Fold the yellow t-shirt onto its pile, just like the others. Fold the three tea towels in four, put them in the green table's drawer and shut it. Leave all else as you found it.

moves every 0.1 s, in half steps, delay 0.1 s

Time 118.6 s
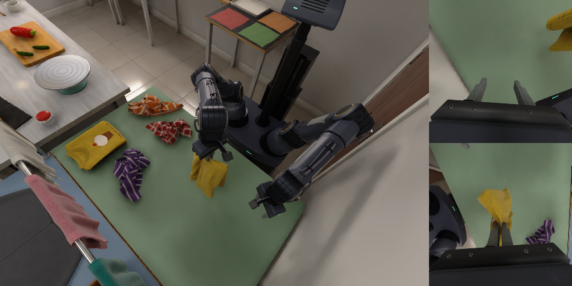C558 R504666335500600499422500437005e499637408 L556698299492600497468500595060e619623351

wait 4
R497498504500502500500 L497498504501500502500
R483496511498512501500 L491496512500504504500
R468494522495524503500e477494529 L481494519499506507500
R458490527492532502500 L473492526498508508500
R458490527492534502500 L473492526497508511500
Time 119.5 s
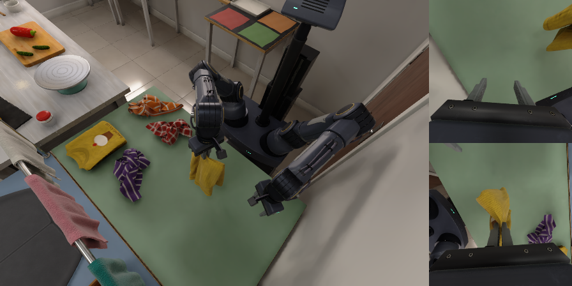C558 R499666338498600497414497449005e496636413 L553697302488599497471499596060e620622352

R459490525492534502500 L473492526497508511500
R459490525493532504500 L475492525499508510500
R457490526493532504500 L475492525499508510500
R457492526494532501500 L475492525499506510500
R459490525492534502500 L473492526497506511500
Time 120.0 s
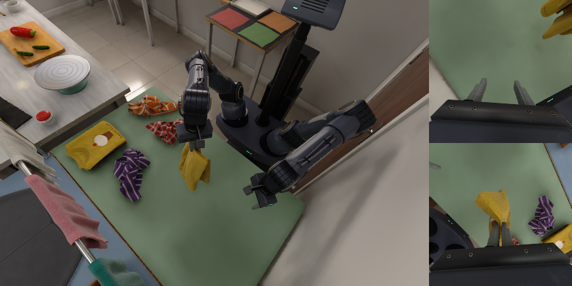C558 R488664344495599491403493476005e492633422 L546695308478598496478499597060e621621355

R459490525492534502500 L473494526499508510500
R459490525492532502500 L475494525499508510500
R457492526494532501500 L475494525499508510500
R459492525493532504500 L473494526497508511500
R456492524493534504500 L472492524497508511500
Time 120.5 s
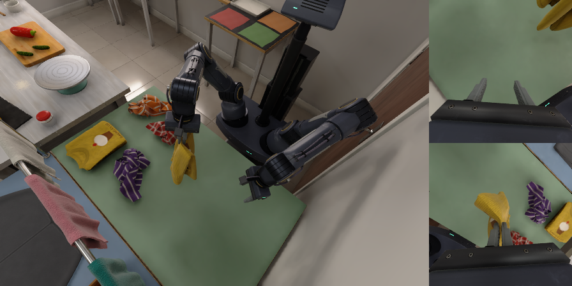C558 R477662350490599487401490506005e491630430 L539694314470595496484499599060e622621356

R458492523492532502500 L474492523499508510500
R457494521491532500500 L474494523499508510500
R457494521489532501500 L472496524499508512500
R458494518489532501500 L471496522499506510500
R458494518489532501500 L471496522499506510500
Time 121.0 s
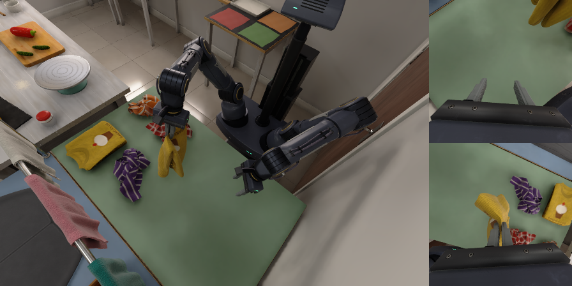C558 R465660354484597483407491534005e491629437 L532693319461592497491500600060e622621357

R458496518489532501500 L471496522499506510500
R458496518489532501500e491502516 L471496522499506512500
R458494518491532500500e492502514 L471496522499504510500
R455494518490534499500e495502512 L471496522500504509500
R458494518489532501500 L471498522500504509500
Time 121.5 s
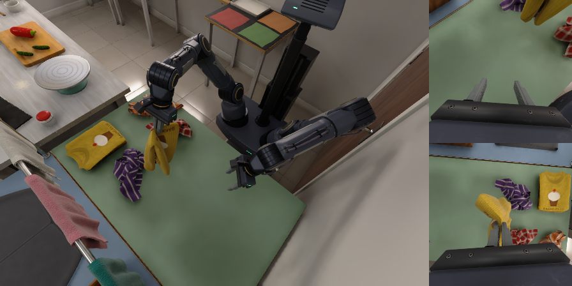C558 R454660359479596480420495560005e490628441 L524692325453588498496500600060e621621356

R458496518489532501500 L472500520501504511500
R457496521489532501500 L470498521501504511500
R456494519489532501500 L469498519500504509500
R456494519491532500500 L468498522500504509500
R458494518491532500500 L470498521500502509500
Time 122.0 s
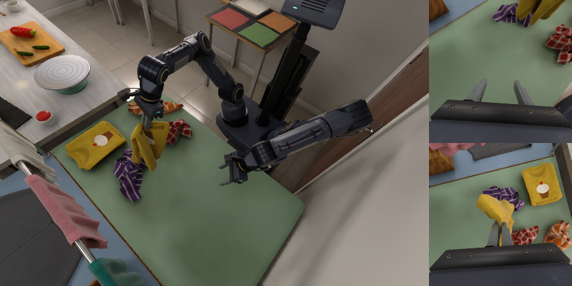C558 R442659363473594478440501580005e489628444 L516693330446584500499499600060e619621354

R456496519489532501500 L469498519501502511500
R457494521489532501500 L469500519501504511500
R457494521489534501500 L469500519500504509500
R456496519491532500500 L468500520500504509500
R453498519489530501500 L468498520499504510500
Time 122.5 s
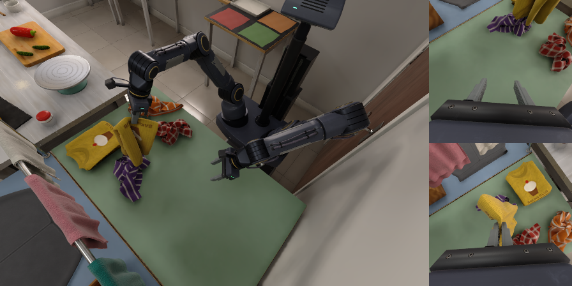C558 R431658368466592479466508594005e488629444 L507693334439580503502498600060e615622352

R451498519485530501500 L469500519499504512500
R450498518481528499500 L469500519501504511500
R449498519478526498500 L471500518500504509500
R446500518477524499500 L468498517500502509500e483508482
R446498518477524499500 L469498519500502509500e483510482
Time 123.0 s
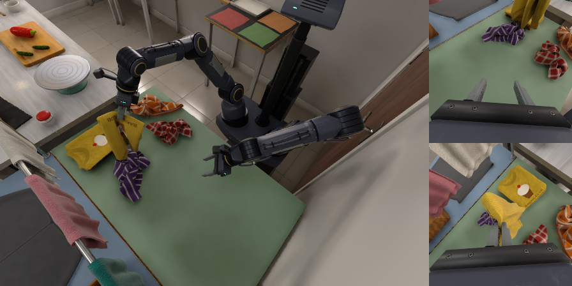C558 R417659372462589474489524596005e486630446 L499693339433574505505499600060e611623349

R445500516476524497500 L469498519501504511500e481508485
R445500516477524499500 L469500519501504511500e480506488
R444500519477526499500 L469500519500504509500
R444500519477526499500 L469500519500504509500
R443500517476526497500 L469498519500504509500
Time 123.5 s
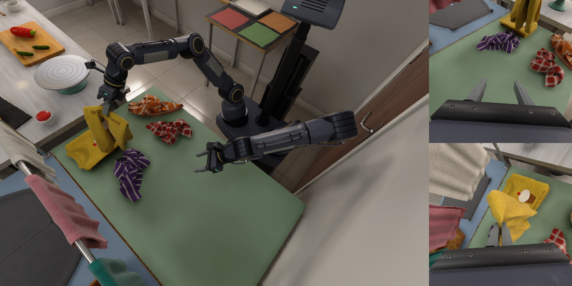C558 R402659376457583465510543590005e483632448 L490693343428568507509499600060e606625346

R442498520477526499500e474522503 L469498519501504511500
R444500519477524499500e474522503 L469498519501504511500
R445500516477524499500e477520499 L471498518501502511500
R443500517477524499500 L469498519499502510500
R443502517476522497500 L471500518499504510500
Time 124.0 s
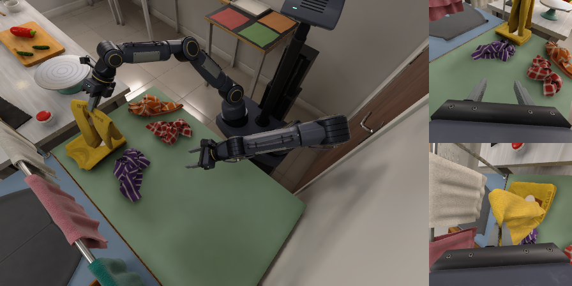C558 R387660381450576459530559575005e477637449 L482693348422562510511499599060e600627344

R444504514474518498500 L469500519500504509500
R442506511471512497500 L471498518501504511500
R443506508467508498500 L469498519501504511500
R445506507466504496500 L471498518500504509500
R447506508469504497500 L474498519500504509500
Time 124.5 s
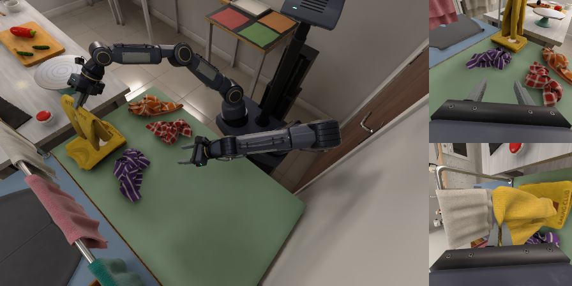C558 R372662383448566446539575554005e469646449 L473693352418555513515500599060e594630341

R466504505479504500500 L484498513
hold
R504494500498500501500
hold
hold
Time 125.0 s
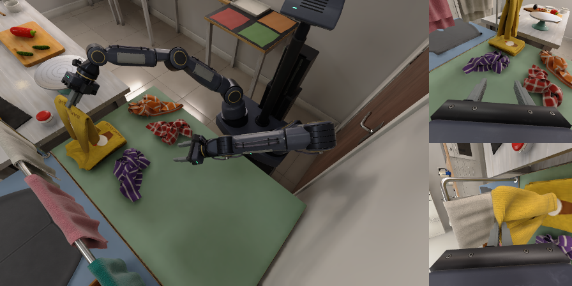C558 R367663384448561441540579546005e466650449 L471693354416553514516500599060e592631341

hold
hold
R506496499
R508496498 L504498500
R508496498
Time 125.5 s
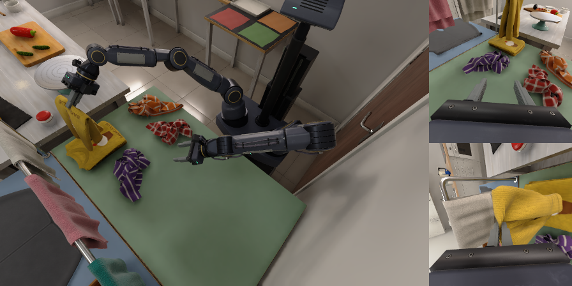C558 R367663383448561441540579546005e466650450 L471693354416553514516500599060e592631341

hold
hold
R503496501
hold
hold
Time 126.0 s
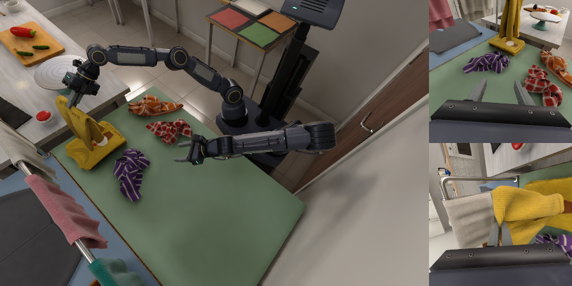C558 R367662383448561441540579546005e466649450 L471693354416553514516500599060e592631341

hold
hold
hold
hold
hold
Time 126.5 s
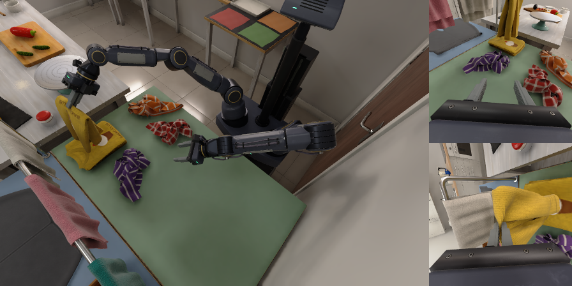C558 R368662383448561441540579546005e466649450 L471693354416553514516500599060e592631341

hold
hold
hold
hold
hold
